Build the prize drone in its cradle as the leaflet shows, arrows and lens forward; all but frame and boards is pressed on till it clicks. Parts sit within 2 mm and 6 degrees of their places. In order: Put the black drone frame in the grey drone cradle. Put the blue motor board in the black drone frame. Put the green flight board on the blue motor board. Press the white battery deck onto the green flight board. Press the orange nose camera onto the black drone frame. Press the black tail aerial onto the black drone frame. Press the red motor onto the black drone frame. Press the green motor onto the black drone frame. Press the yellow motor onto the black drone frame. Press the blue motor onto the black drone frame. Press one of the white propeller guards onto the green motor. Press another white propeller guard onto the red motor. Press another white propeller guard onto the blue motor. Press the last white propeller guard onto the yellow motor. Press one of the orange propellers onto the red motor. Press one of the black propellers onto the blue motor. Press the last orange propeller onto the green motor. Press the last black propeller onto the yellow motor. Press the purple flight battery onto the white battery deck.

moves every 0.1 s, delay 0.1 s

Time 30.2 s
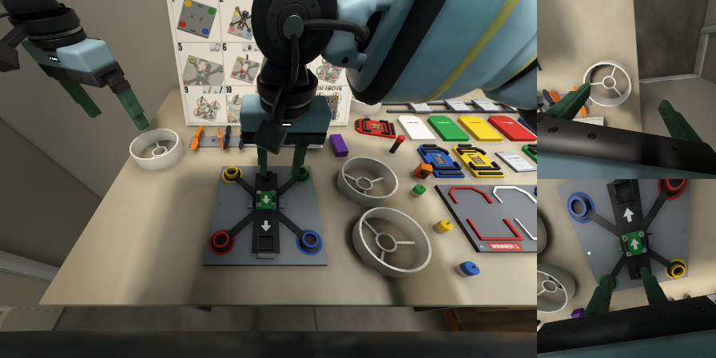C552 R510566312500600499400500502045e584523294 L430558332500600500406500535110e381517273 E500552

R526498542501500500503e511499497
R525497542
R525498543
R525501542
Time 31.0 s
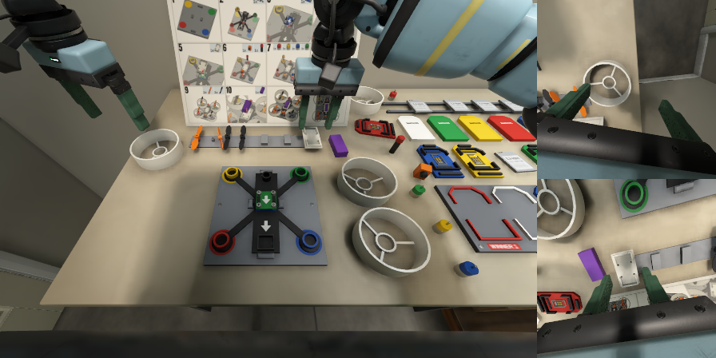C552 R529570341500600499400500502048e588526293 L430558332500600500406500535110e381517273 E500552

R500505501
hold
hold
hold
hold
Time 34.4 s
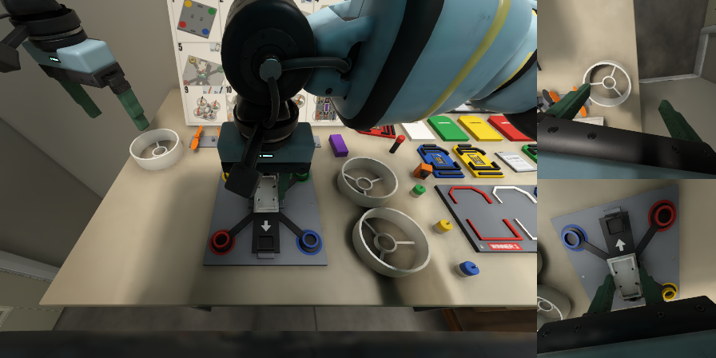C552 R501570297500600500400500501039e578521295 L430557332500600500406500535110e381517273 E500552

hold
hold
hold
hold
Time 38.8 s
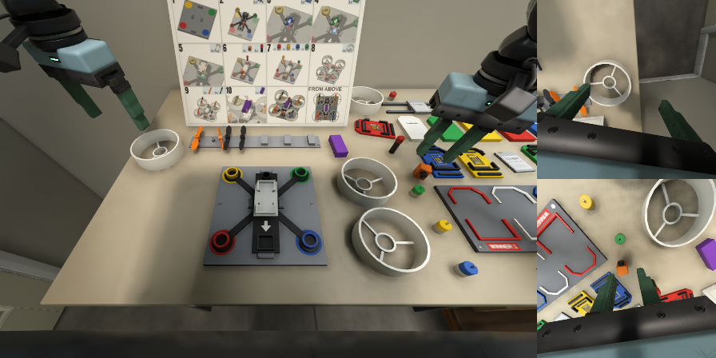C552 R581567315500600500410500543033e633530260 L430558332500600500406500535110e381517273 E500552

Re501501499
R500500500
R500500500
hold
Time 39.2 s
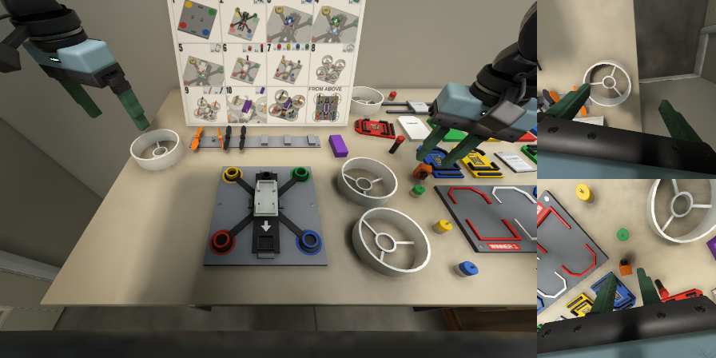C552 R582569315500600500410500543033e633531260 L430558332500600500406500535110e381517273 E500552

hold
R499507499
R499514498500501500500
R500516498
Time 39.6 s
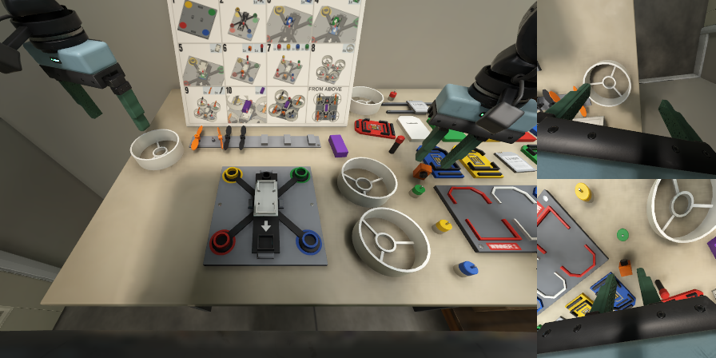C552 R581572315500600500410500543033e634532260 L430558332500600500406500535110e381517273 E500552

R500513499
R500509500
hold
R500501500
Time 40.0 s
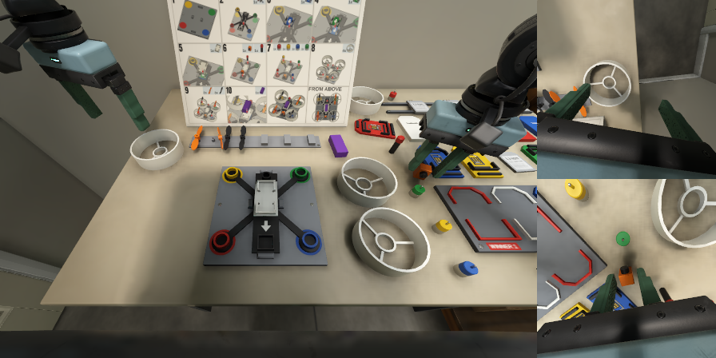C552 R581577315500600500410500544033e634534259 L430558332500600500406500535110e381517273 E500552

R500500500500500500466
hold
hold
hold
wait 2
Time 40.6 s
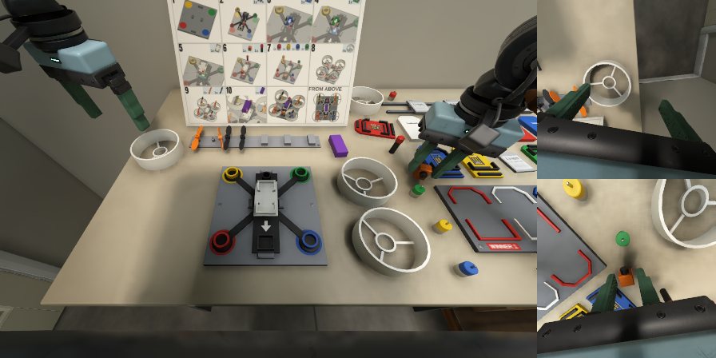C552 R581577315500600500410500544019e634534259 L430558332500600500406500535110e381517273 E500552

hold
hold
R500499500
R500492500
R498483499
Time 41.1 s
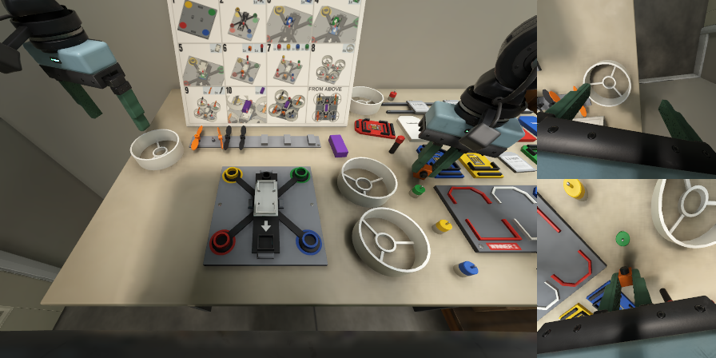C552 R581575315500600500410500544019e634533259 L430558332500600500406500535110e381517273 E500552

R492475496500498500500
R483472492500495500500
R470478486500494500500e489487512
R459487481500493500500e486488516
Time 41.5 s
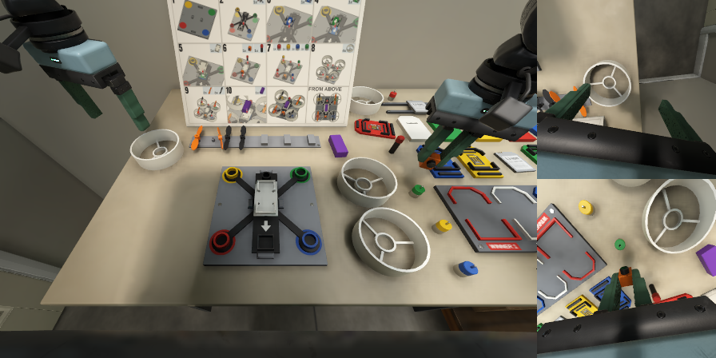C552 R573564311500600501408500539019e631528263 L430558332500600500406500535110e381517273 E500552

R454495478499493500500e483490519
R452499478499493500500e479491522
R452501478499493500500e477492523
R451499478500493501500e472490524
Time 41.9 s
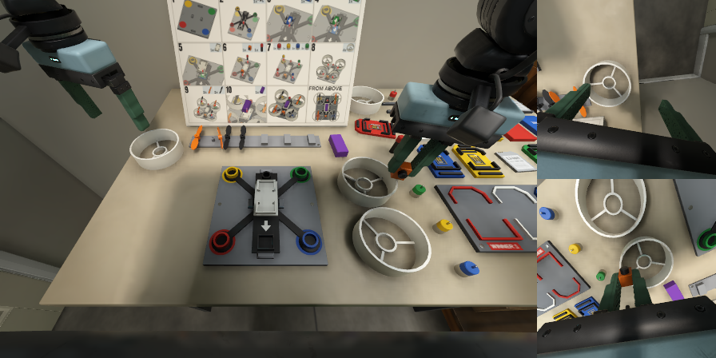C552 R553563302501600500404501528019e622524272 L430558332500600500406500535110e381517273 E500552

R452499478500493501500
R453500477499493500500
R453501478499493500500
R452500478500493501500e460489521
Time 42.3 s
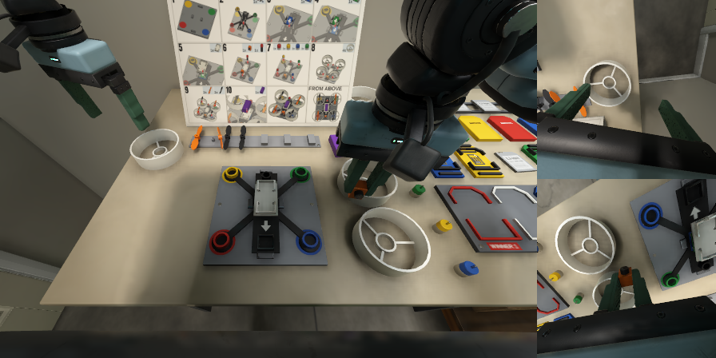C552 R531563292501600500402501518019e607520283 L430558332500600500406500535110e381517273 E500552

R452500478500493501500e457489519
R452500478500493501500e455491517
R453503479500493501500e452492514
R456507480500493500500
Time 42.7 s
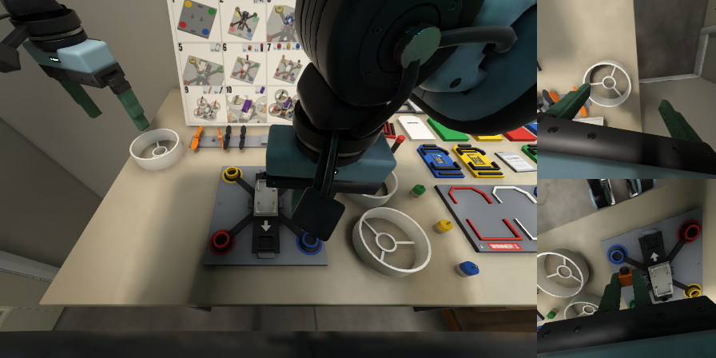C552 R510563283501600500400501507019e586515291 L430558332500600500406500535110e381517273 E500552

R469514485500495500500
R484520492500497501500
R495514498500498501500
R499505500
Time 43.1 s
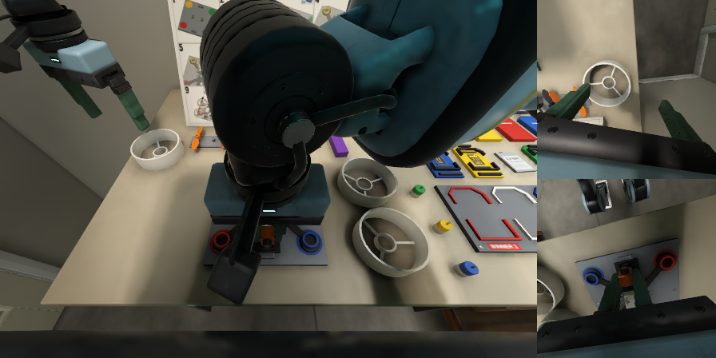C552 R501570279500600500400500501019e576518294 L430558332500600500406500535110e381517273 E500552

R500501500
hold
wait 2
R500500501
R499501502
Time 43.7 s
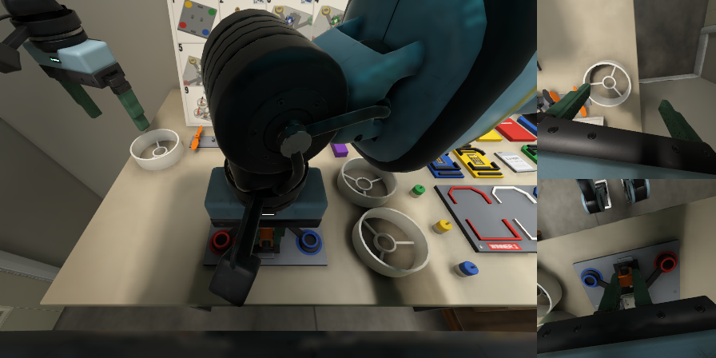C552 R501570279500600501400500501019e576518294 L430558332500600500406500535110e381517273 E500552

R499502501
R500503500
R500506500
R500508500
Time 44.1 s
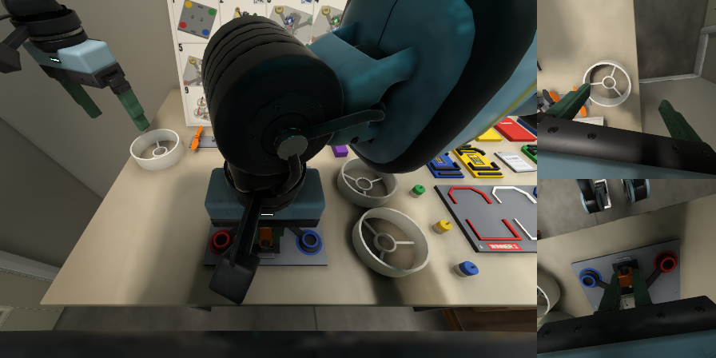C552 R501572279500600501400500501019e576519295 L430558332500600500406500535110e381517273 E500552

R500510500
R500513500
R500510500
R500508500
R500503500
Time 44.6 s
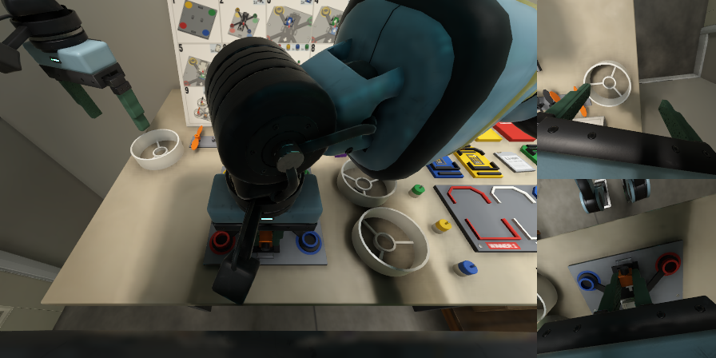C552 R501574280500600501400500501019e576520295 L430558332500600500406500535110e381517273 E500552

R500498500
R500497500
hold
hold
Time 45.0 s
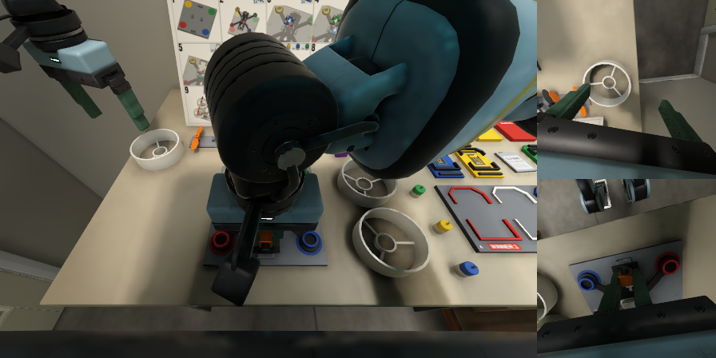C552 R501573279500600500400500501019e576520295 L430558332500600500406500535110e381517273 E500552

hold
R500501501
R500502501500500499515
R500502500
hold
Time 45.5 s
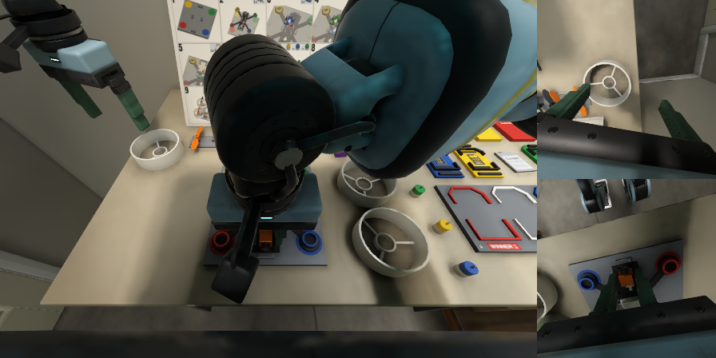C552 R501574279501600500400501501034e576520295 L430558332500600500406500535110e381517273 E500552

hold
R500497500
R500486500
R502475502
R513478510e517488494
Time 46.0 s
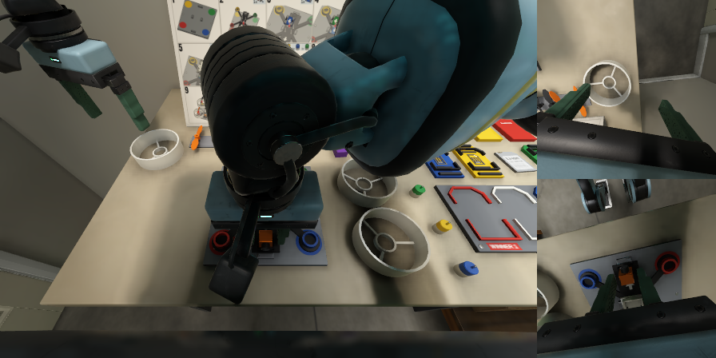C552 R501570279501600500400501501034e576518294 L430558332500600500406500535110e381517273 E500552

R526487519
R536493526
R541496530500500501500
R542497531
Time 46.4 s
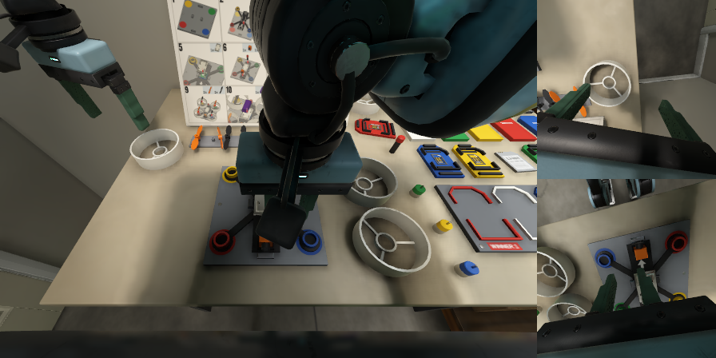C552 R513564288501600500400501501034e592518290 L430558332500600500406500535110e381517273 E500552

R542497531e537505485
R541497531501500499500
R541496531
R542497532
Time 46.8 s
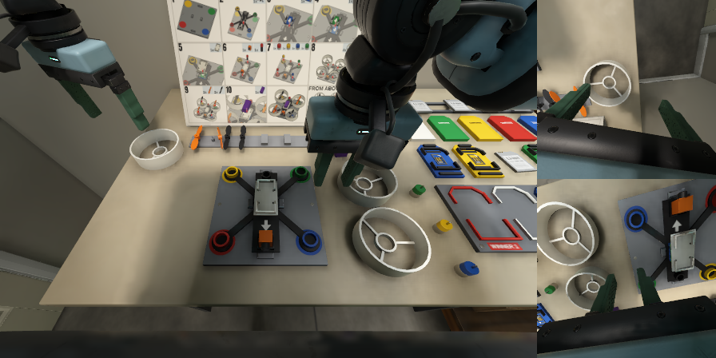C552 R532562302500600500400500501034e607522283 L430558332500600500406500535110e381517273 E500552

R542497532500500500497
R541497531
R541496531
R542497532e514502489
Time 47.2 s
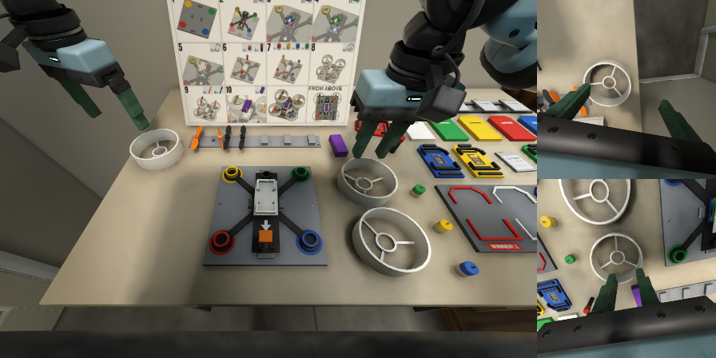C552 R551561315500600500400500501031e616525278 L430558332500600500406500535110e381517273 E500552

R542498531e512501490
R541498531e509501492
R538502528501500499500
R525510519
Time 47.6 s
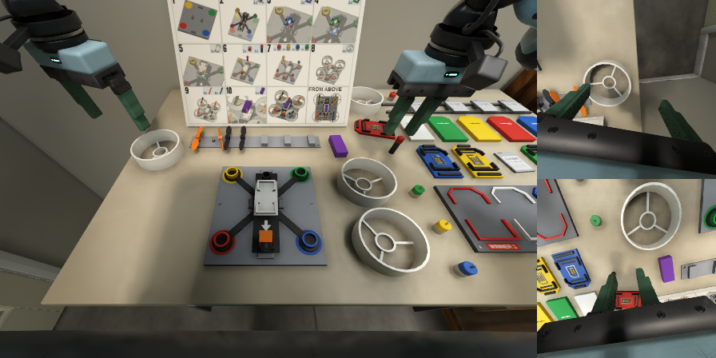C552 R569560329500600499400500501031e620526274 L430558332500600500406500535110e381517273 E500552

R512516510
R504512503
R501504501
hold
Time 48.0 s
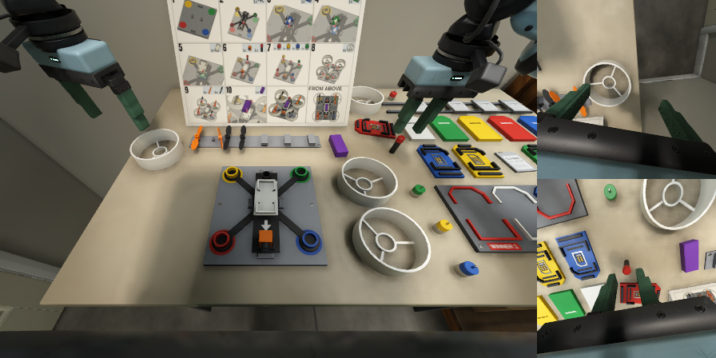C552 R575565332501600500400501501031e621528274 L430558332500600500406500535110e381517273 E500552

hold
R499508500500500501500
R499515499
R500517499
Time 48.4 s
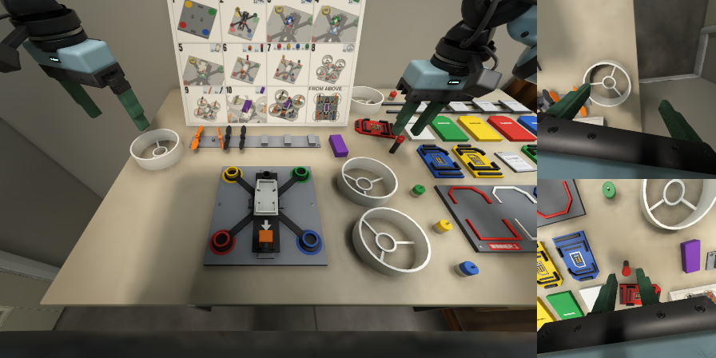C552 R574568332500600500400500501031e622530274 L430558332500600500406500535110e381517273 E500552

R500514500
R500509500
R500504500
hold
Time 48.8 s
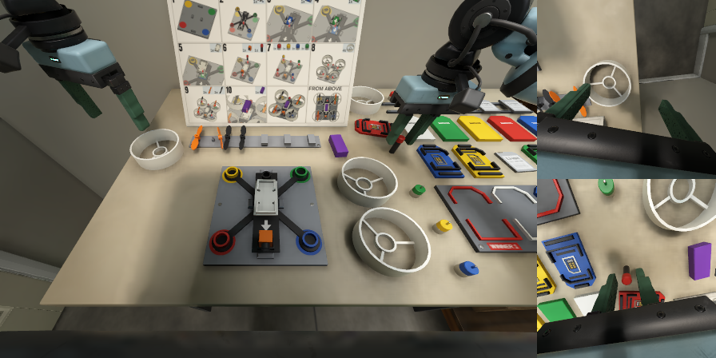C552 R574572332500600500400500501031e622532273 L430558332500600500406500535110e381517273 E500552

hold
R500500500500500500469
hold
hold
hold
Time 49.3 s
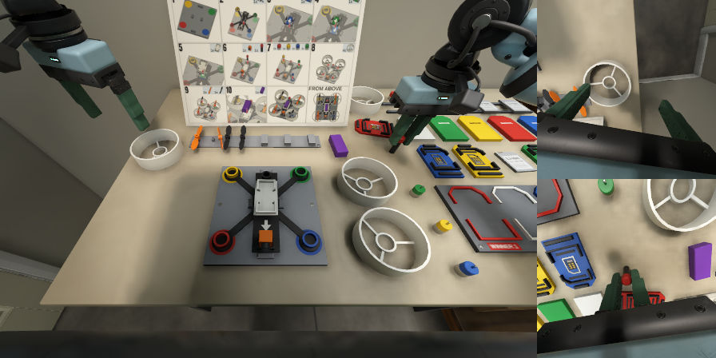C552 R574572332500600500400500501013e622532273 L430558332500600500406500535110e381517273 E500552

R500499500
R500492500
R497485499
R485484496
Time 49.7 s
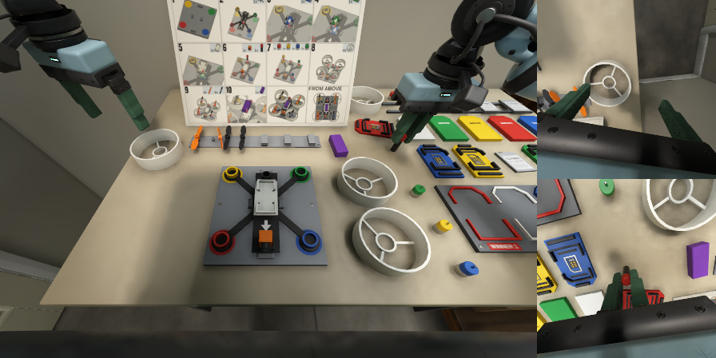C552 R574569332500600500400500501013e622530274 L430558332500600500406500535110e381517273 E500552

R472487492
R461489488e484490512 Le500500500
R455490486e481490514
R453491486e477491516
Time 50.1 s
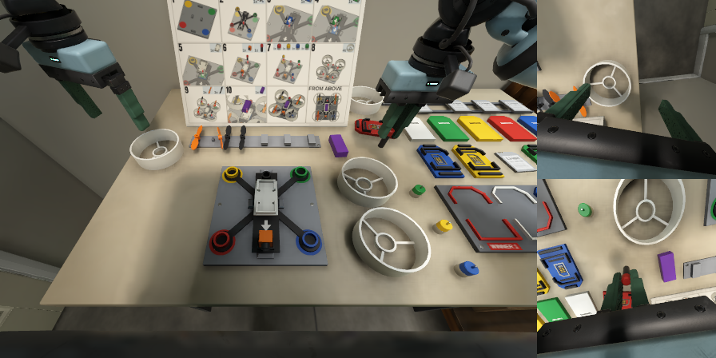C552 R556563327500600500400500501013e615527279 L430558332500600500406500535110e381517273 E500552

R453492486e475491516
R453492486e473492516
R453492486e470492516
R453492486e468491515
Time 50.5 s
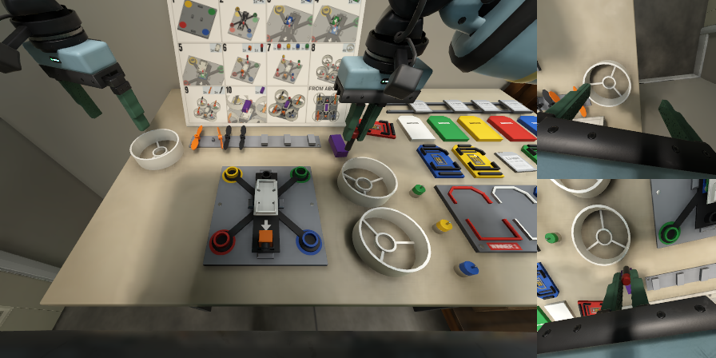C552 R537560322500600501400500501013e603523286 L430558332500600500406500535110e381517273 E500552

R453492486e465490514
R454491487e464489512
R453492486499500500500e463489510
R453493486
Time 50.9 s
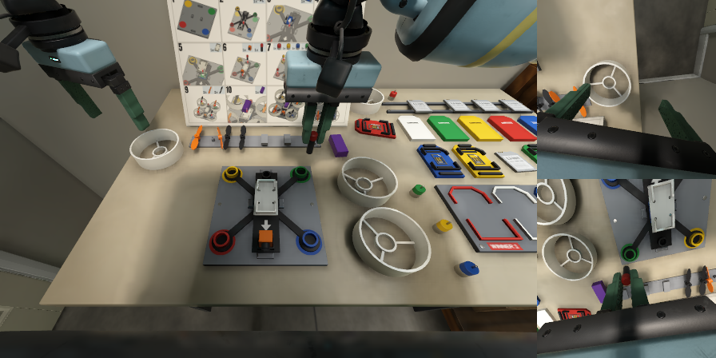C552 R516556316501600500400501501013e587518292 L430558332500600500406500535110e381517273 E500552

R455496487
R469503490
R483510494
R493509498
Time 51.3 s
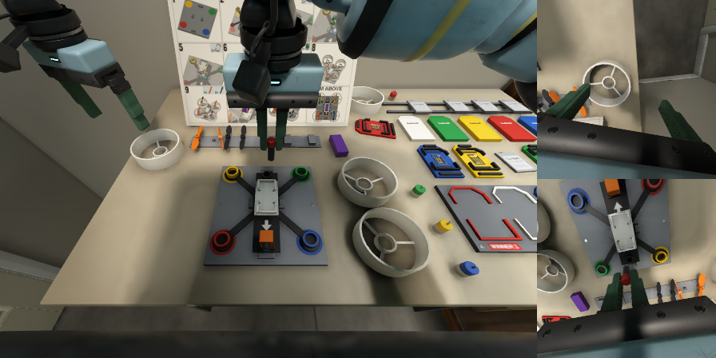C552 R502557312501600500400501501013e576517294 L430558332500600500406500535110e381517273 E500552

R497505500
hold
hold
R500500500
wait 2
R500506500
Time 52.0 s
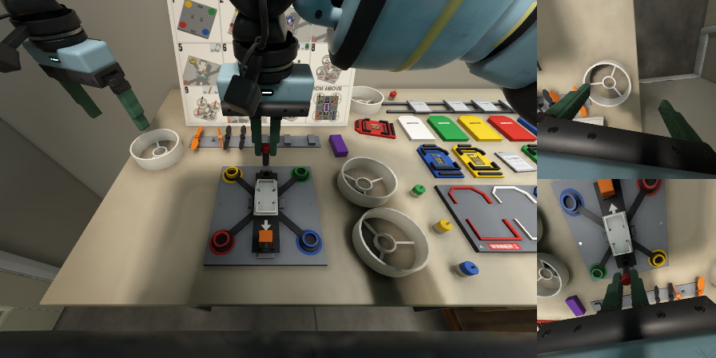C552 R501559312500600500400500501013e575518294 L430558332500600500406500535110e381517273 E500552

R500513500
R501515501
R501514501
R500509500501500499500
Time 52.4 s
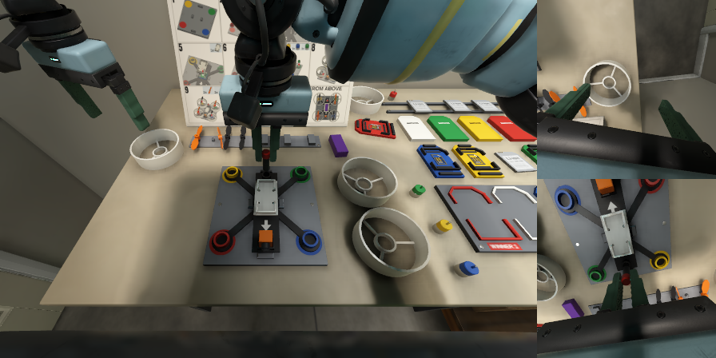C552 R501564312500600500400500501013e576521295 L430558332500600500406500535110e381517273 E500552

R500505500
R500505500
R500507500
hold
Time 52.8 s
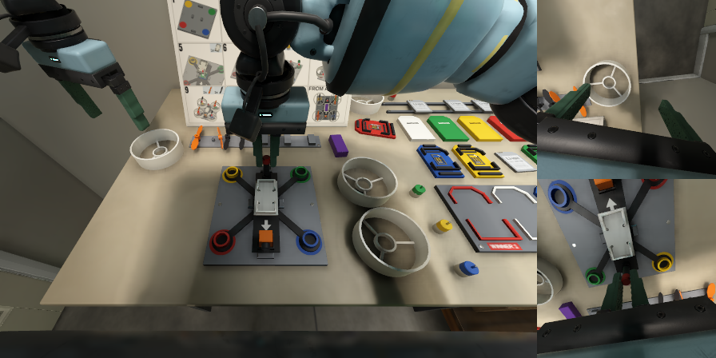C552 R501567312501600501400501501013e575522295 L430558332500600500406500535110e381517273 E500552

hold
hold
R500508500
R500515500
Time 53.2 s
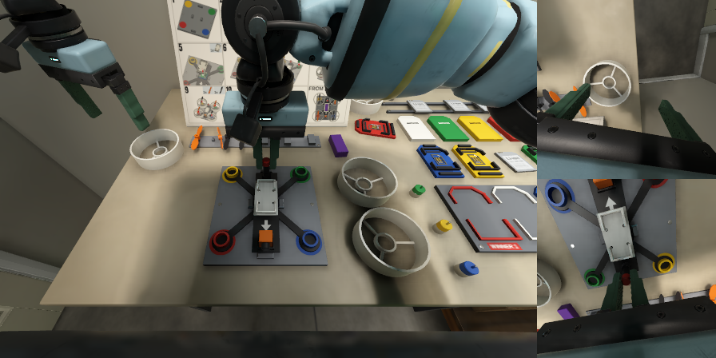C552 R501569312501600501400501501013e576523296 L430558332500600500406500535110e381517273 E500552

R500511500
hold
R500504500
R500499500
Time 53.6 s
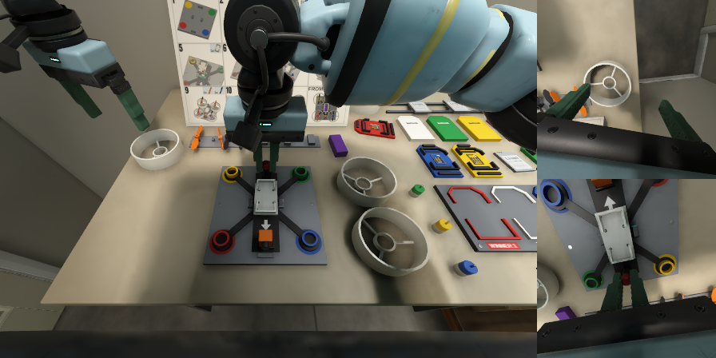C552 R501570312501600501400501501013e576524296 L430558332500600500406500535110e381517273 E500552

R500498500
hold
R500498500
hold
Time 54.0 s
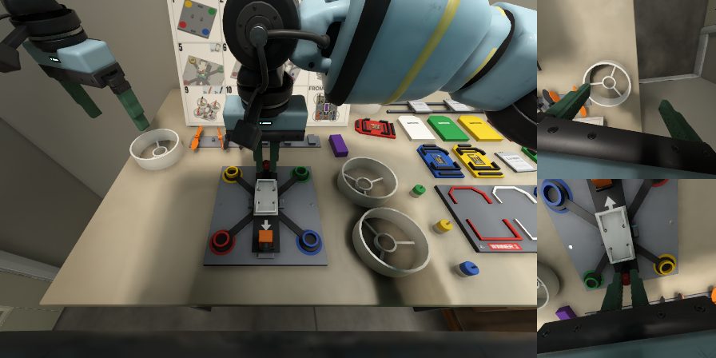C552 R501569312501600501400501501013e576523296 L430558332500600500406500535110e381517273 E500552

hold
hold
R500501500
R500502500500500500517
R500502500
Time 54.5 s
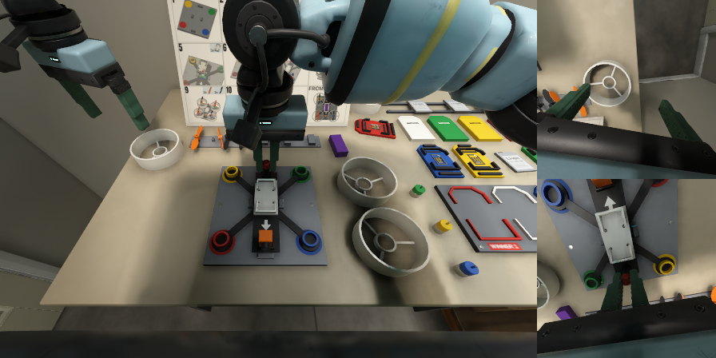C552 R501569312501600501400501501013e576523296 L430558332500600500406500535110e381517273 E500552

hold
hold
hold
hold
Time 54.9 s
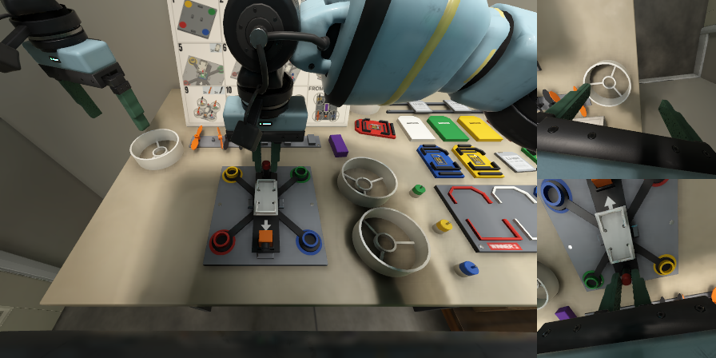C552 R501569312501600501400501501030e576524296 L430558332500600500406500535110e381517273 E500552

R500498500
R500486500
R503474501
R516478506501500500500e512487495
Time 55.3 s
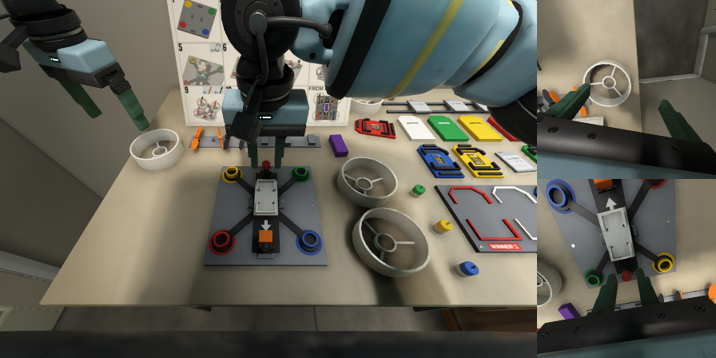C552 R502564312501600501400501501030e576521295 L430558332500600500406500535110e381517273 E500552

R532489512503501500500e527492493
R543496517504503500500
R548499519504503500500
R550500519505503499500
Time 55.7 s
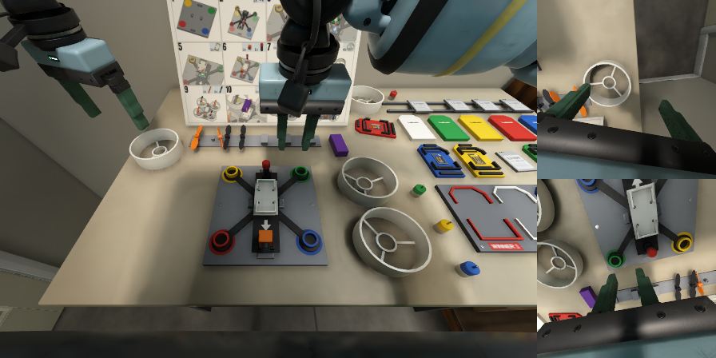C552 R519560318501600506400501504030e590519291 L430557332500600500406500535110e381517273 E500552

R550500519505503499500
R550500519504503499500e535502484
R550500519505503499500
R550500520505503499500
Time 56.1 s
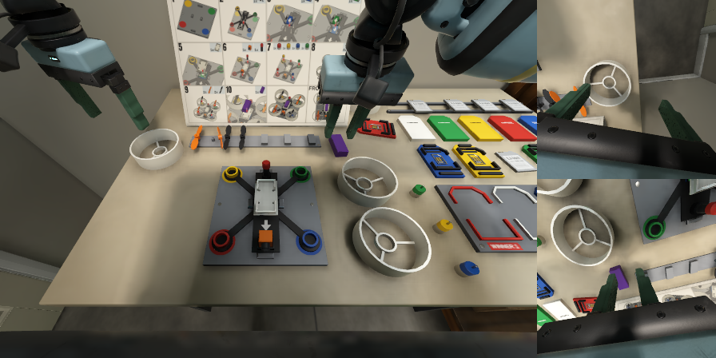C552 R541560327503599514400502509030e607521284 L430558332500600500406500535110e381517273 E500552

R550500520505502499500
R549499519505502499500
R550500519505503499500
R550500520505503499500e522503481
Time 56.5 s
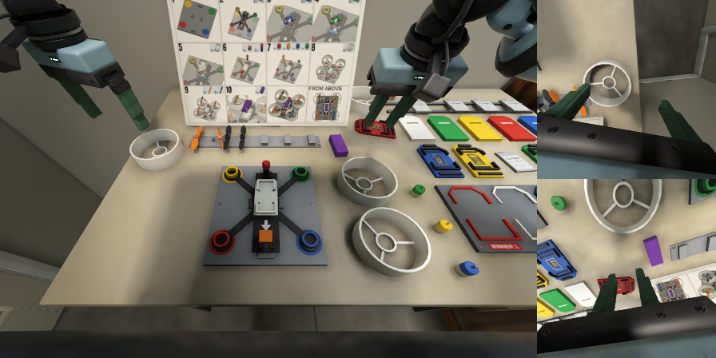C552 R564560335505598521401502513030e619525275 L430558332500600500406500535110e381517273 E500552

R549500520505503499500e519501482
R549499521505503499500
R548500523505503499500
R542501530505503500500
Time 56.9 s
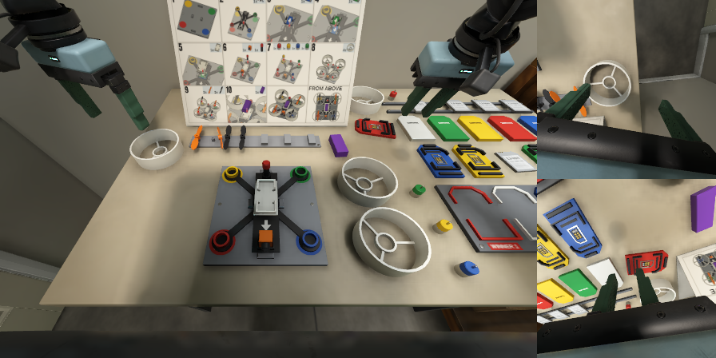C552 R586560344507596527402502517030e626526269 L430558332500600500406500535110e381517273 E500552

R535501538505503499500
R523501546505503499500
R512501552505503499500
R504502554505503499500
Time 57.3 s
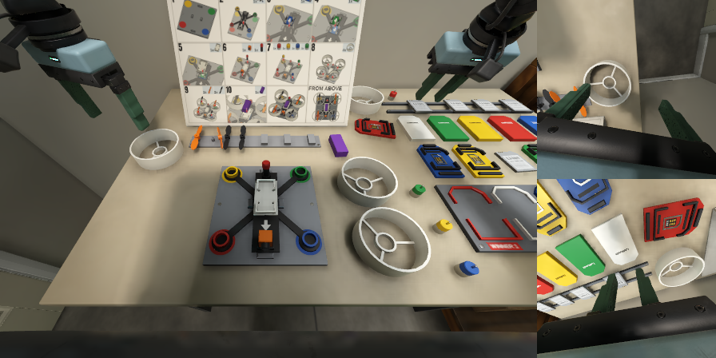C552 R597561363508594533402501522030e620527275 L430558332500600500406500535110e381517273 E500552

R499503553505503499500
R497503547505502499500
R497503539504502499500
R497505534504502499500
